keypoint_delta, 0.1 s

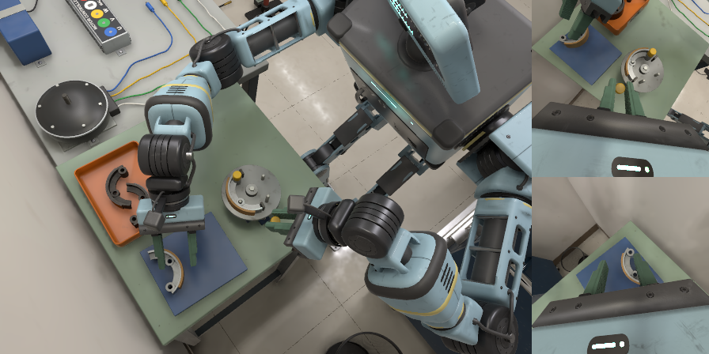R -89 740 163, 8 75 -66, -99 0 -12, 46. L 89 679 225, -56 78 27, 44 0 90, 17. Base. Camera 830, 9 90 42, 99 -10 0

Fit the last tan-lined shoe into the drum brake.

R500508498477500497524500503 L500500500493500485507500515
